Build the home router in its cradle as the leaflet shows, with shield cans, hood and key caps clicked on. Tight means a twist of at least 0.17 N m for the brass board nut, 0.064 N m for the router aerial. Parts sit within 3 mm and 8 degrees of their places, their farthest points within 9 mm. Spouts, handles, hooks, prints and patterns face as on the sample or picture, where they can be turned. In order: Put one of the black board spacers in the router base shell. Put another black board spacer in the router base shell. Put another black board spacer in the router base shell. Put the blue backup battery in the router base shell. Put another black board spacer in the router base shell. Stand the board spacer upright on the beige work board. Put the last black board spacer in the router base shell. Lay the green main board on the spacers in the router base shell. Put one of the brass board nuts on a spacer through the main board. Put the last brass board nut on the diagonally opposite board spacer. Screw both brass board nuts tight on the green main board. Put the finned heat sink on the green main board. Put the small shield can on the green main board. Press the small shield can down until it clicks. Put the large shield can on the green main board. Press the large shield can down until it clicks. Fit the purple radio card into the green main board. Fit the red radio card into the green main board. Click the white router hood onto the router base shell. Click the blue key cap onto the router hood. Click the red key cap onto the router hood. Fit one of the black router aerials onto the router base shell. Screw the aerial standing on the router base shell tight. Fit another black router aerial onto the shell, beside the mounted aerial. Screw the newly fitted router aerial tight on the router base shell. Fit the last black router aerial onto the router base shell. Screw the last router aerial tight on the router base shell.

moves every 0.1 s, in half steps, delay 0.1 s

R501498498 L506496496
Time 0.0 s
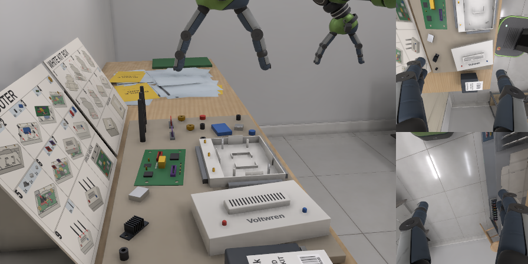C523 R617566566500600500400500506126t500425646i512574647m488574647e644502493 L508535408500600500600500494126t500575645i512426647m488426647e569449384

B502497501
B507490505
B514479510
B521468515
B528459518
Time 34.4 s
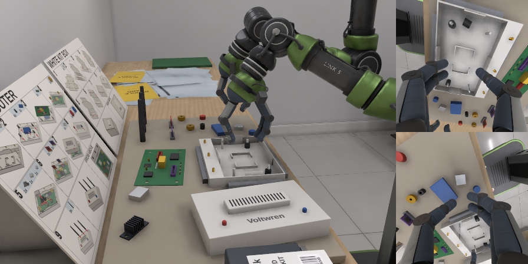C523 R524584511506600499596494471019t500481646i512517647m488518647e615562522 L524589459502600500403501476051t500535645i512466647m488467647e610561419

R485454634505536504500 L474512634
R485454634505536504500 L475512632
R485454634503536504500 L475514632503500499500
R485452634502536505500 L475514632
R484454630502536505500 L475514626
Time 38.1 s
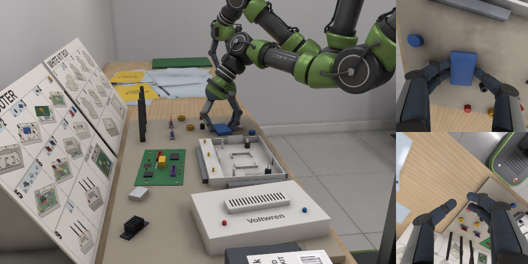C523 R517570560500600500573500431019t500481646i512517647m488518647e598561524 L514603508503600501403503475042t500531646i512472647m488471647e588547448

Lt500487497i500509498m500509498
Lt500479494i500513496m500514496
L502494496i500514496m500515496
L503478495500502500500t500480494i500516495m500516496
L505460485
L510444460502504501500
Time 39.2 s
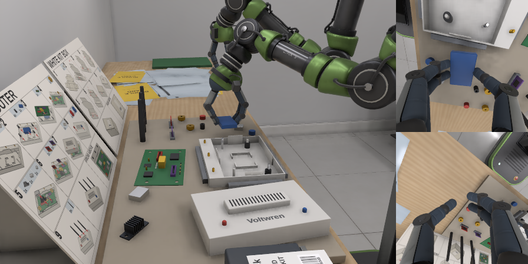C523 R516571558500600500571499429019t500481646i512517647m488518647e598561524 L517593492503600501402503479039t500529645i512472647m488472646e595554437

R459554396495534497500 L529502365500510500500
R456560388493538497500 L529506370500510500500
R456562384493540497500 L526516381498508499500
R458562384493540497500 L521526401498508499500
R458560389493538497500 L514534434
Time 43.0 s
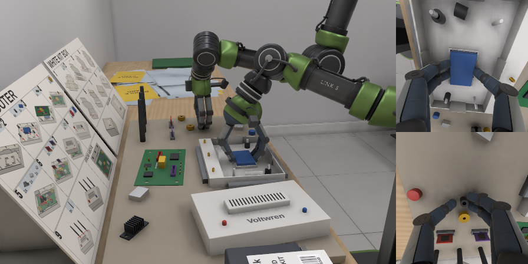C523 R500603514503599490528490405019t500481646i512517647m488518647e587559517 L525602455504600500401504488039t500529645i512472646m488472646e614561415

Rt500506500i500495500m500494500 L503500499499500502500t500493498i500506499m500506499
Ri500495500 Lt500501500i500499500m500499500
Rt500506500i500495500m500494500 Lt500502500i500498500m500498500
Rt500506500i500495500m500494500 Lt500502500i500497500m500497500
Rt500501500i500494500m500497500 Lt500502500
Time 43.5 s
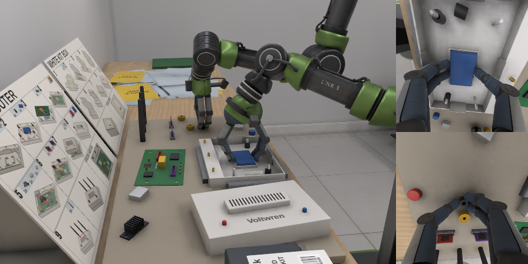C523 R500603514503599490528490405006t500488646i512512647m488512647e587559517 L525602455504600499401504488044t500531645i512470646m488470646e614561415

Rt500500499i500494499m500499499 Li500498500
Rt500503499i500496499m500497499 Lm500499500
Rt500508497m500495498
Rt500510497i500497498m500494498
R503498499t500508497i500495498m500494498 Lm500499500
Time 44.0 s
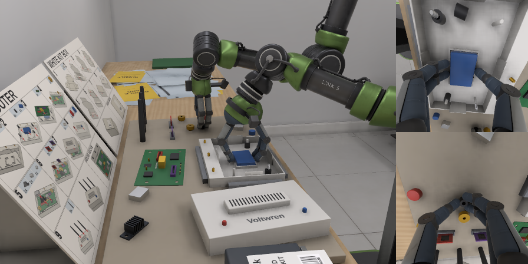C523 R500603514503599490528490405004t500489646i512510647m488511647e587559517 L525603455504600499401504488047t500533645i512468646m488469646e614562415

R504490495500508500500 L499484497500498500500i500499500
R504480491502518501500m500493498 L495464491499496502500t500501500
R508474484502536510500 L475450468499484502500
R512476475499552521500t500507497i500494497 L453450440499468502500
R516482470493564532500 L432454414499454502500
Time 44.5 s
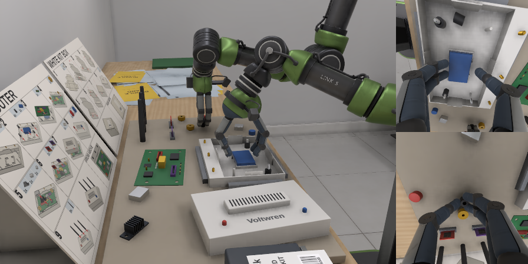C523 R500600512496599491511491401003t500490646i512510647m488510647e588559516 L521596451503600499402503480048t500533645i512468646m488468646e612561416

R518486467489570541500 L422458403498448504500
R518490467482572542500m500493497 L419460397498446504500
R518492467475572543500t500508497 L417460396497446505500
R518494467468570540500 L419460397498446504500
R516494468462570537500 L422462403498448504500
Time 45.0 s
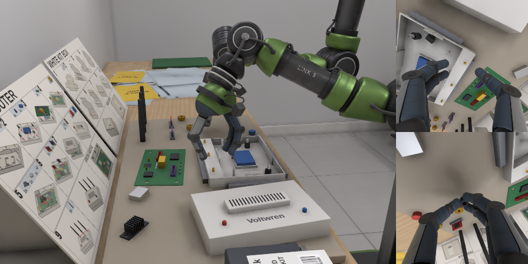C523 R503598506464593489469477408003t500490646i512510647m488510647e597561517 L506588431501600500415501447048t500533645i512468646m488468646e601559418

R516494466457570530500 L434474420500456504500
R515494465451570523500 L452488439498468504500
R515492463448568515500i500493497 L473498463498480504500
R515492463445566509500t500509496m500493497 L488500483
R515492463444566502500 L498500495
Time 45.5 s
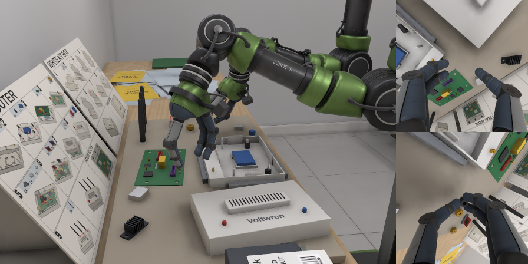C523 R506596497439578485435440452002t500490646i512510647m488510647e609562520 L494584416499600500433499426048t500533645i512468646m488468646e588555416

R515492463443566495500
R514490462442568486500
R514490462445566480500
R514490462449568473500
R514490462453566469500
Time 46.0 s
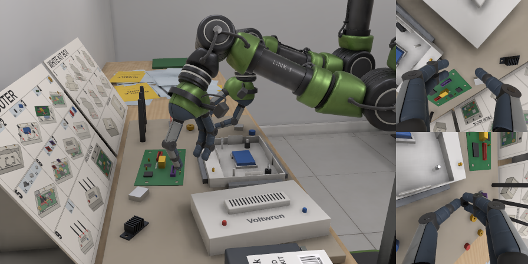C523 R509594489439578484421441516002t500490645i512510647m488510647e610562521 L493585416499600499433499426048t500533645i512468646m488468646e588555416

R511490463460568463500
R511490463467568458500
R509490462476568453500
R509490462481570451500
R508490464490570451500
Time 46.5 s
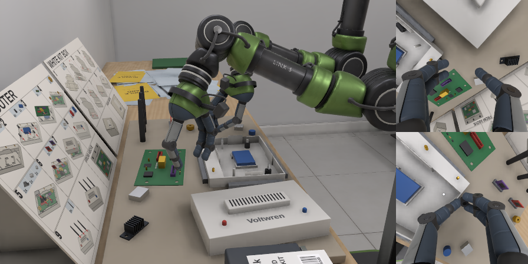C523 R511593481459591492429474566002t500490645i512510647m488510647e601562518 L493585416499600499433499426048t500533645i512468646m488468646e588555416

R508492464496572452500
R509494467502568454500
R508498470506562459500
R507502477508550469500
R504506482511536477500
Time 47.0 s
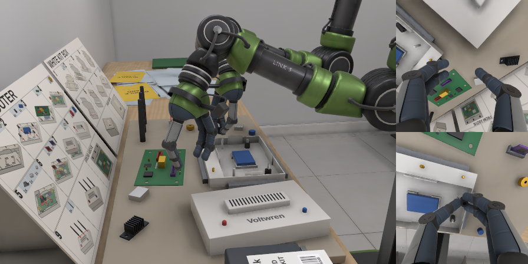C523 R513592474490599506464491593002t500490645i512510647m488510647e590560514 L493585416499600499433499426048t500533645i512468646m488468646e588555416

R504506491507522486500
hold
hold
hold
hold
hold
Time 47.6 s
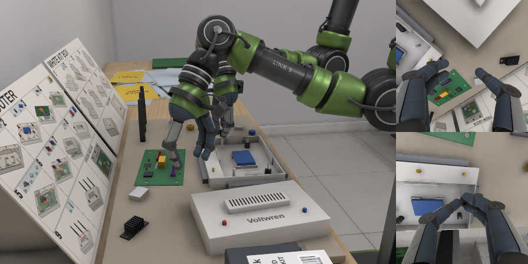C523 R513593473497600510472490595002t500490645i512510647m488510647e588559513 L494585416499600499433499426048t500533645i512468646m488468646e588555416

R501500498
R502502496502500501500
R500506496
R499508497
R500510500
R502510501
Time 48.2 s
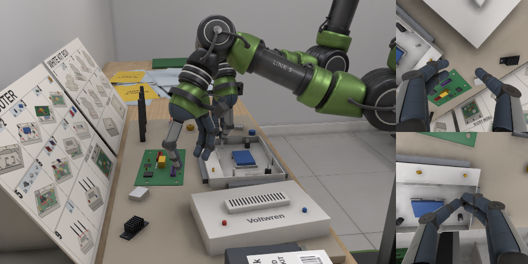C523 R513595472497599510472489595002t500490645i512510647m488510647e588559513 L494585416499600499433499426048t500533645i512468646m488468646e588555416

R502512501
R502512501
R502512501
R502512501
R503512499
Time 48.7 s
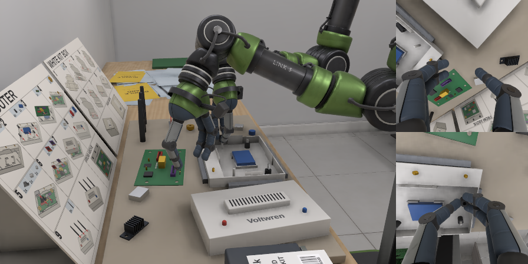C523 R513597473497599510472489595002t500490645i512510647m488510647e589559513 L494585416499600499433499426048t500533645i512468646m488468646e588555416

R503512499
R503512499
R502498501
hold
hold
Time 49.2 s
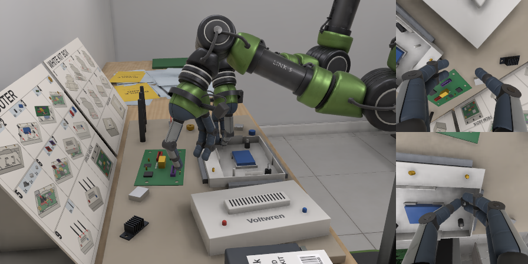C523 R513598473497599510472489595002t500491645i512510646m488510647e589560513 L493585416499600499433499426048t500533645i512468646m488468646e588555416

hold
hold
hold
hold
R503504499
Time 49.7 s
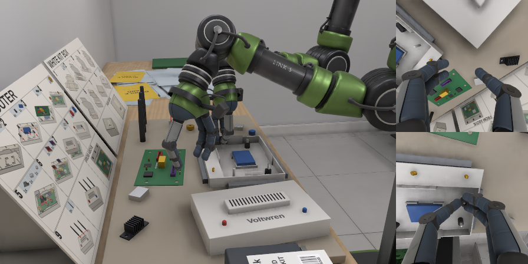C523 R513598473497599510472489595002t500491645i512510646m488510647e589560513 L494585416499600499433499426048t500533645i512468646m488468646e588555416

R503508499
R502514501
R502516501
R500500500
R500492500
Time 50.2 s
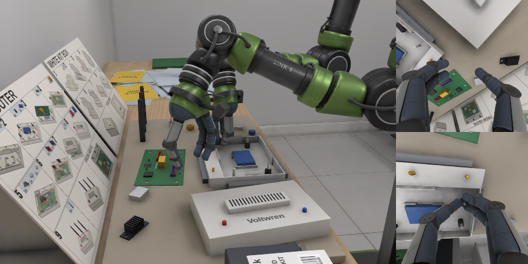C523 R513600473497599510472489595001t500491645i512509646m488510647e589560513 L494585416499600499433499426048t500533645i512468646m488468646e588555416

hold
hold
hold
hold
R502496501
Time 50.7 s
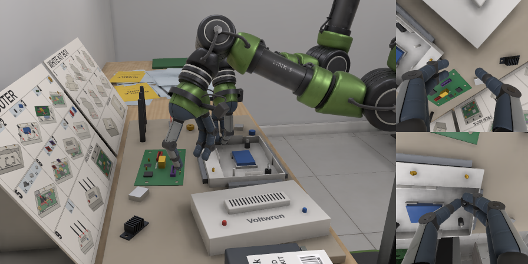C523 R513598472497599510472489595001t500491645i512509646m488510647e589560513 L494584416499600499433499426048t500533645i512468646m488468646e588555416

R502494501
hold
R502494501
hold
hold
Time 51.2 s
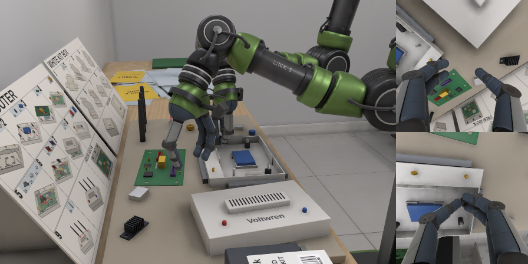C523 R513598473497599510472489595001t500491645i512509646m488510647e589559513 L494585416499600499433499426048t500533645i512468646m488468646e588555416

R502496501
hold
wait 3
R501502498
R501504498499500502500
R501506498
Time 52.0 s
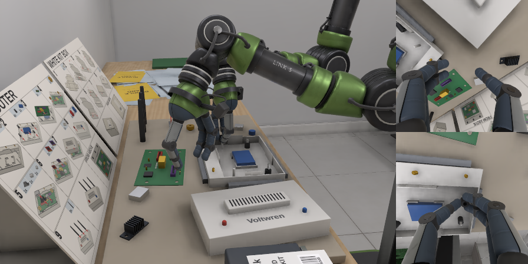C523 R513597473497599510472489595001t500491645i512509646m488510647e589559513 L494585416499600499433499426048t500533645i512468646m488468646e588555416

R500508500
R500510500
R500512500
R502498501
hold
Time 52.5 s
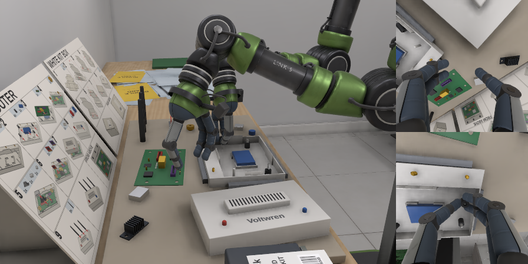C523 R513599472496599510472489595001t500491645i512509646m488510647e589560513 L494584416499600499433499426048t500533645i512468646m488468646e588555416

R500498500
hold
hold
hold
hold
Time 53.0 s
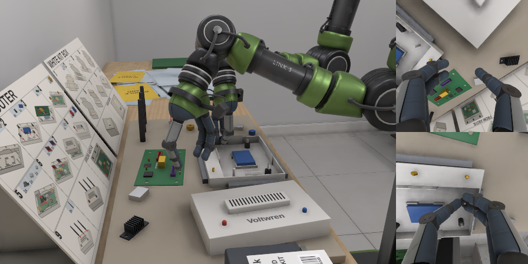C523 R513598472496599510472489595001t500491645i512509646m488510647e589560513 L494584416499600499433499426048t500533645i512468646m488468646e588555416

R500496500
hold
R500494500
R500496500500498500500
R498500499
R498506499
R500510500500500500500
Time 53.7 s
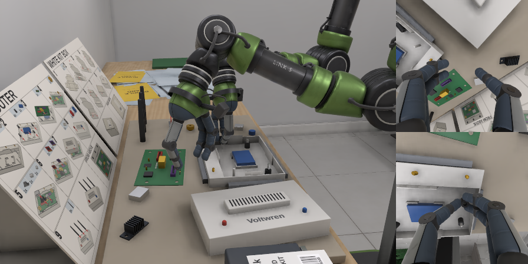C523 R513598472497599510471489595001t500491645i512509646m488510647e589559513 L494584416499600499433499426048t500533645i512468646m488468646e588555416

R500512500
R500498500
hold
hold
hold
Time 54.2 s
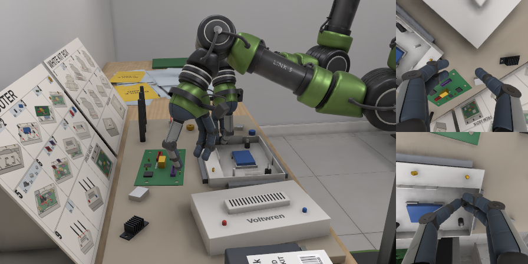C523 R513598472497599510472489595001t500491645i512509646m488510647e589559513 L493585416499600499433499426048t500533645i512468646m488468646e588555416

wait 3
R500496500
hold
hold
R502498501500502500500
R502500501
R502506501
R502510501
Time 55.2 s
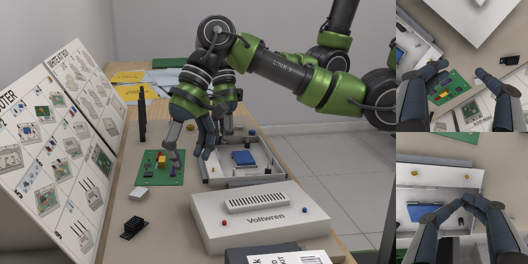C523 R513598472497599510472490596001t500491645i512509646m488510647e589560513 L494585416499600499433499426048t500533645i512468646m488468646e588555416

R502512501
R502498501
hold
hold
hold
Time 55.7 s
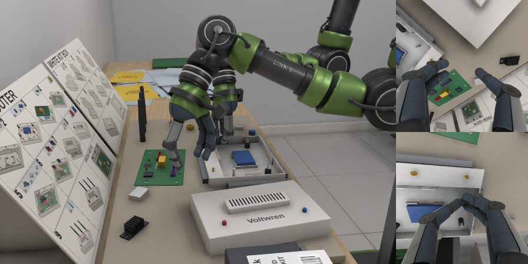C523 R513598472497599510472489596001t500491645i512509646m488510647e589560513 L494585416499600499433499426048t500533645i512468646m488468646e588555416

hold
hold
hold
R502496501
hold
hold
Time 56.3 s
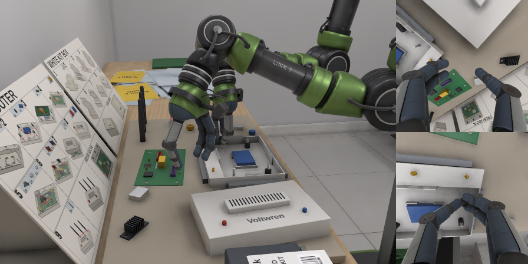C523 R513598472497599510472490596001t500491645i512509646m488510647e589560513 L493585416499600499433499426048t500533645i512468646m488468646e588555416

R502498501500498500500
R500502500
R500506500
R502510501
R502512501
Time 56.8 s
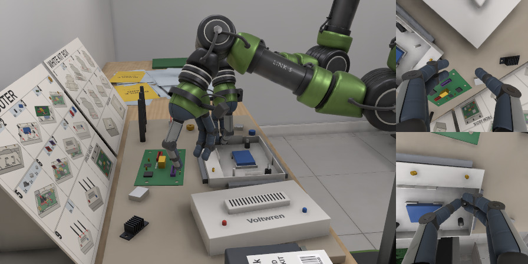C523 R513599472497599510472490595001t500491645i512509646m488510647e589559513 L494584416499600499433499426048t500533645i512468646m488468646e588555416

R502498501
hold
hold
hold
hold
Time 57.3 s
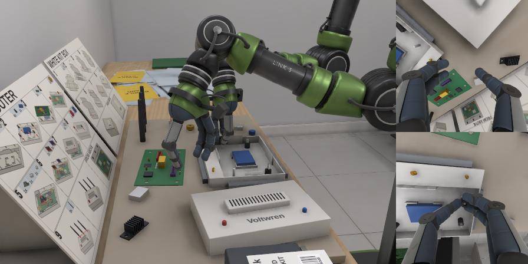C523 R513598472497599510472490595001t500491645i512509646m488510647e589560513 L493585416499600499433499426048t500533645i512468646m488468646e588555416

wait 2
R500496500
hold
R501496498499502502500
hold
R501502498
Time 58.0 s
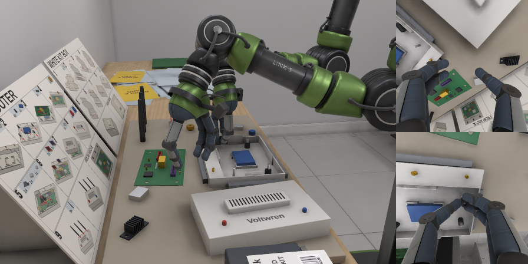C523 R513598472497599510472490596001t500491645i512509646m488510647e589560513 L494585416499600499433499426048t500533645i512468646m488468646e588555416

R500508500
R502512501
R502512501
R502498501
hold
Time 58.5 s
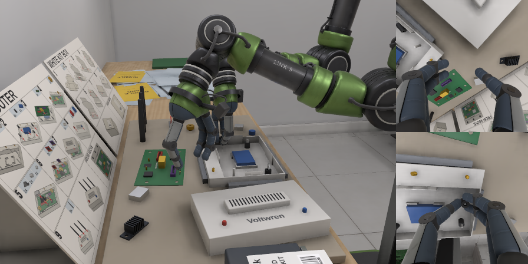C523 R513599472496599510472490596001t500491645i512509646m488510647e589560513 L494584416499600499433499426048t500533645i512468646m488468646e588555416

hold
hold
hold
hold
R500498500
R500496500
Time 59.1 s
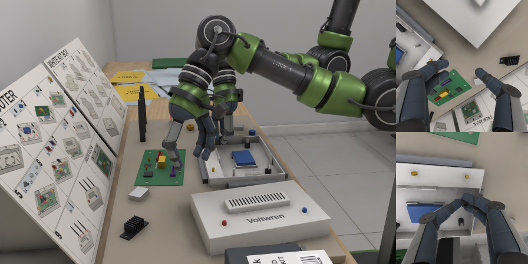C523 R513598472497599510472490596001t500491645i512509646m488510647e589560513 L494584416499600499433499426048t500533645i512468646m488468646e588555416

R500494500
R498496499500498500500
R498498499
R498504499
R500498500
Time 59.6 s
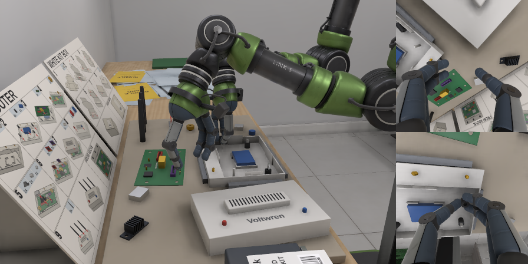C523 R513598472497599510472490595001t500491645i512509646m488510647e589559513 L494584416499600499433499426048t500533645i512468646m488468646e588555416

R500498500
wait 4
R498498499
R498496499
R498494499
R500494500
R502494501
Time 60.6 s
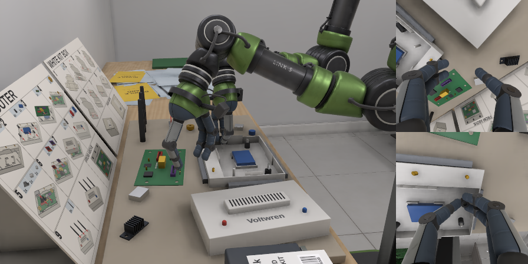C523 R513598472497599510472490595001t500491645i512509646m488511647e589559513 L494585416499600499433499426048t500533645i512468646m488468646e588555416

R502500501
R502504501
R502510501
R502512501
R502512501
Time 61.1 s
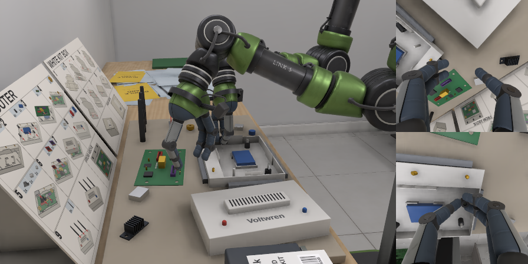C523 R513599472497599510472490595001t500491645i512509646m488510647e589560513 L494584416499600499433499426048t500533645i512468646m488468646e588555416

R502498501
hold
hold
hold
hold
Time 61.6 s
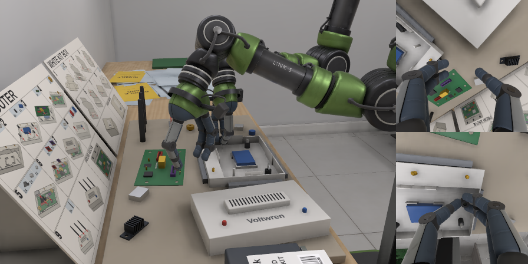C523 R513598472497599510472490595001t500491645i512509646m488510647e589560513 L493585416499600499433499426048t500533645i512468646m488468646e588555416

hold
R500498500500504500500t500506498m500493498
R501496498500508500500i500495499m500494498
R499496497500516500500
R499498497500522500500t500505498i500496499
R498502499500526500500m500494498
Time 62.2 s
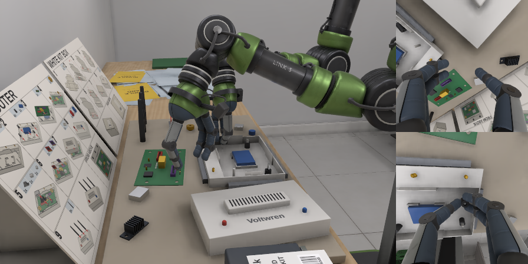C523 R513598472498599510479490597002t500491645i512509647m488511647e589560513 L494585416499600499433499426048t500533645i512468646m488468646e588555416

R498504499499528502500
R500508500501528503500
R500510500501528503500m500494498
R500514500500528500500
R500518500500526500500i500497499
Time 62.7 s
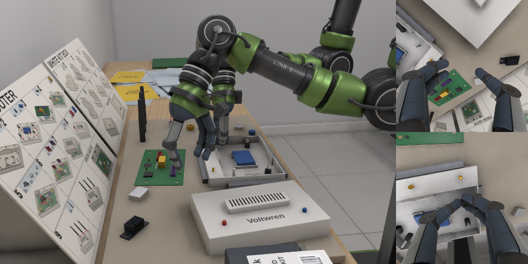C523 R513599472499599511500489599001t500491645i512508646m488512647e592560514 L494584416499600499433499426048t500533645i512468646m488468646e588555416

R502498501500494500500t500504499
Ri500499500
hold
hold
hold
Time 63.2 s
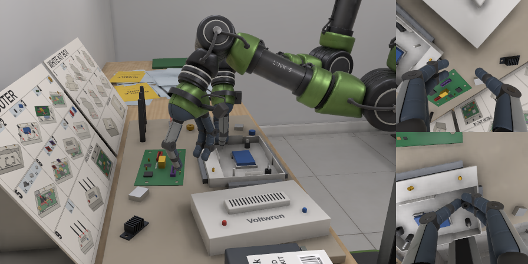C523 R513599472499599511497489599001t500491645i512508646m488512648e592560514 L493585416499600499433499426048t500533645i512468646m488468646e588555416

hold
Rt500503499m500496499
Rt500501500i500499500m500499500
Rt500499500i500501500m500501500
Rt500497500i500503500m500502500
